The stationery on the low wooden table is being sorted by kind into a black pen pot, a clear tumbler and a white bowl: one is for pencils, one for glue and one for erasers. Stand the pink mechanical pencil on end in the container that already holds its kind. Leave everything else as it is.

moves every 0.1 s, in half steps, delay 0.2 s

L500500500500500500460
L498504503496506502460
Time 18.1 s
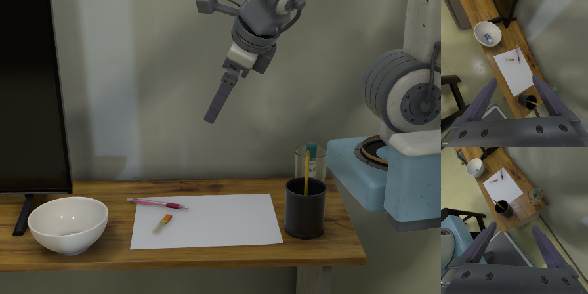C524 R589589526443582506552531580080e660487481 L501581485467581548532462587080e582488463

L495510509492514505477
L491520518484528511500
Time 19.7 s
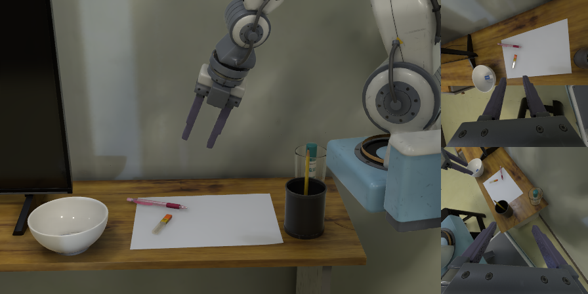C524 R589589526443582506552531580080e660487481 L491609507465591523593537493036e551490471

L484556546459568529500
L484558546458568526500
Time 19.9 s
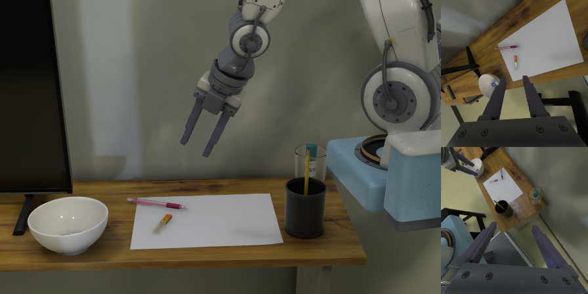C524 R589589526443582506552531580080e660487481 L490615511461590520585543469036e545493477

L486558546458570526500
L486560546458570526500
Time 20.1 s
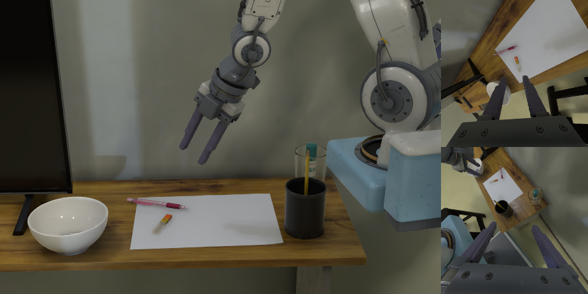C524 R589589526443582506552531580080e660487481 L488620515457589517572545447036e541496484

L485560547460572527500
L485560547458570526500
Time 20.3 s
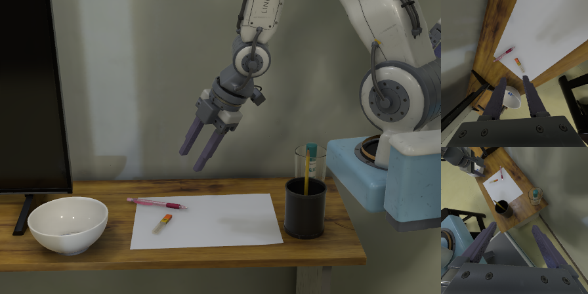C524 R589589526443582506552531580080e660487481 L487625519454588515555541428036e537500490

L485560547458570526500
L488558547458570526500
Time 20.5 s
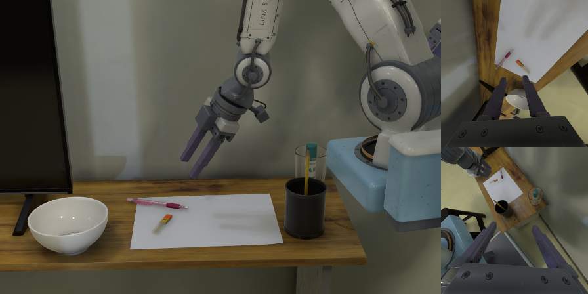C524 R589589526443582506552531580080e660487481 L485631524450585515535535413036e534505497

L487558544461568525500
L489550540466560521500
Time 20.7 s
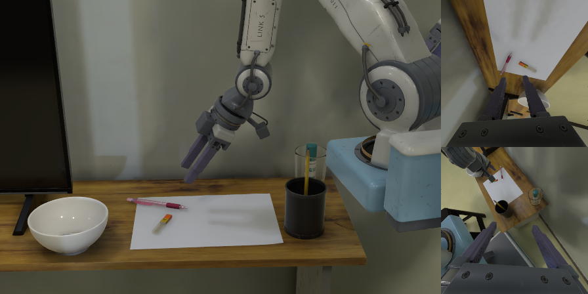C524 R589589526443582506552531580080e660487481 L484636528447583514512525404036e531510503

L492540533472548518500
L495526523481532512500
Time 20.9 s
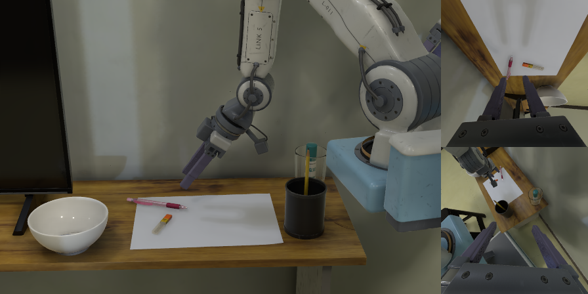C524 R589589526443582506552531580080e660487481 L483641532444581516490513401036e529516509

L497514512489518507500
L498506503496508502500
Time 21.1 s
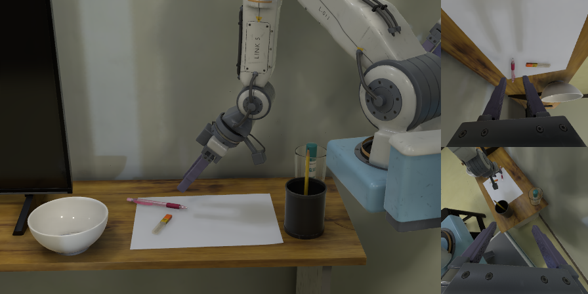C524 R589589526443582506552531580080e660487481 L482645535442579517476504403036e528521513

hold
hold
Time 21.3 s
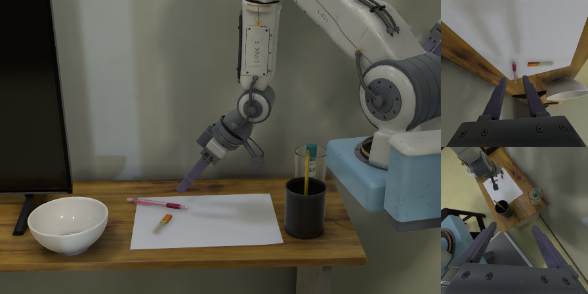C524 R589589526443582506552531580080e660487481 L482646535441579518471500404036e528523514

L500500500500500500500
hold
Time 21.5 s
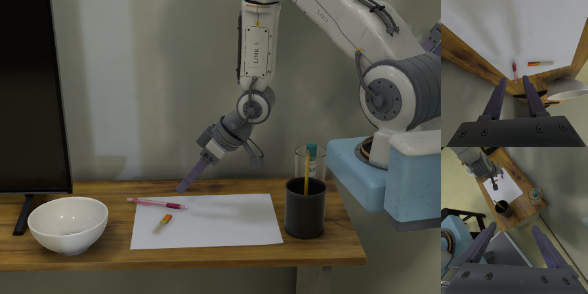C524 R589589526443582506552531580080e660487481 L482646535441579518470500404036e527523514

L500500500500500500496
L497508501
L492520502
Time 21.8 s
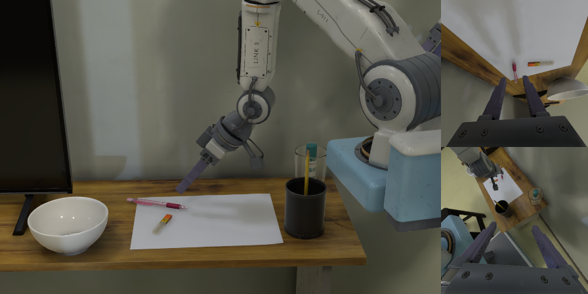C524 R589589526443582506552531580080e660487481 L482646535441579518470500404036e527523514

L485534505
L480546506
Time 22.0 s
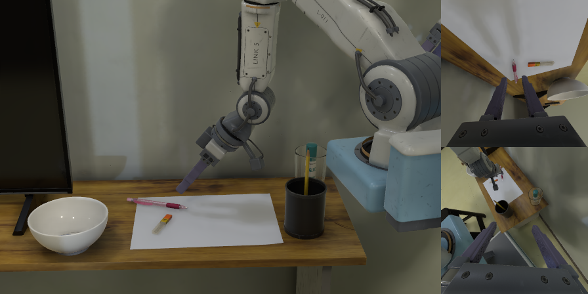C524 R589589526443582506552531580080e660487481 L482647535441579518470500404032e527524514

L481548505
L484542504
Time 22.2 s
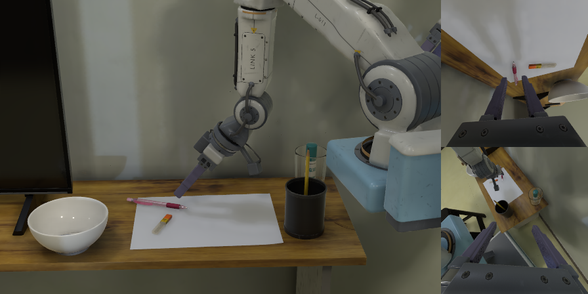C524 R589589526443582506552531580080e660487481 L480650536441579518470500404032e526526515

L489528503
L493518503
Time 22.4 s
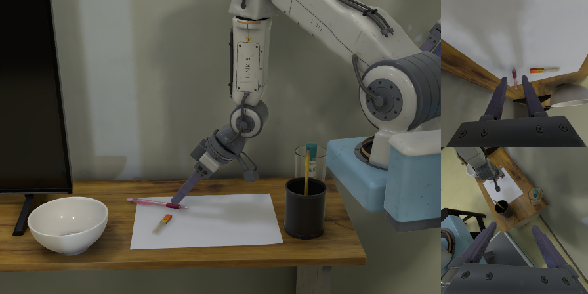C524 R589589526443582506552531580080e660487481 L478654536441579518471500404032e523531517

L497508501
hold
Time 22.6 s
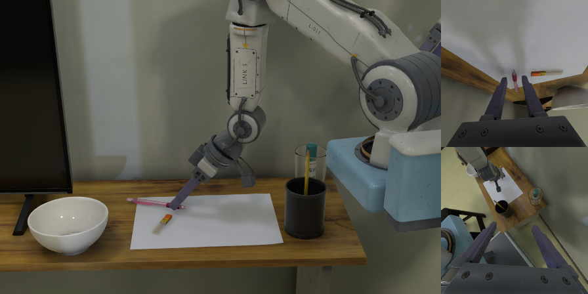C524 R589589526443582506552531580080e660487481 L477657537441579518470500404032e522534517

hold
L500500500500500500495
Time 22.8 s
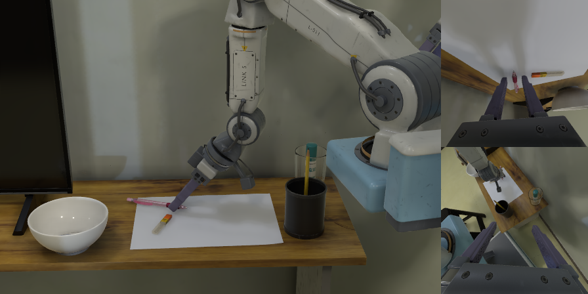C524 R589589526443582506552531580080e660487481 L477658537441579518470500404032e521535518

L500502500
L500502500500500500495
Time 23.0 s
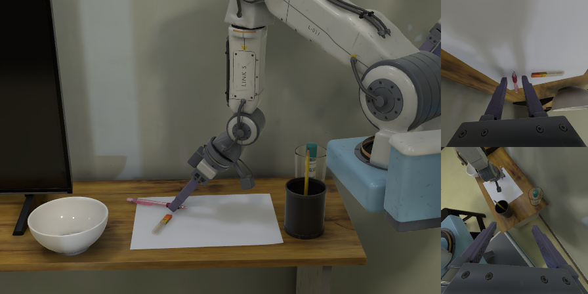C524 R589589526443582506552531580080e660487481 L477658537441579518470500404031e521535518

L500502500
L500500500500500500495
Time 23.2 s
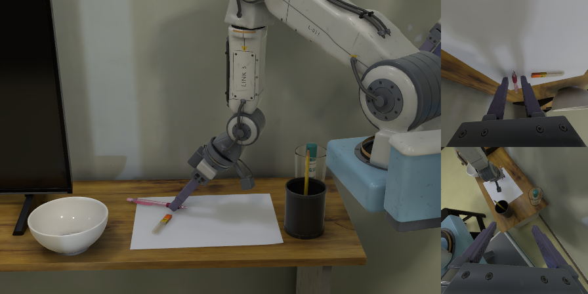C524 R589589526443582506552531580080e660487481 L477658537441579518470500404022e521535518

hold
L500500500500500500495
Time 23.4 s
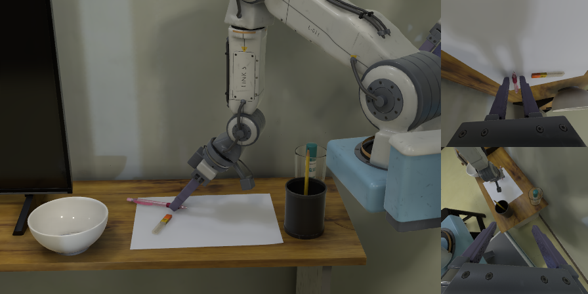C524 R589589526443582506552531580080e660487481 L477658537441579518470500404017e521535518

hold
L500500500500500500497
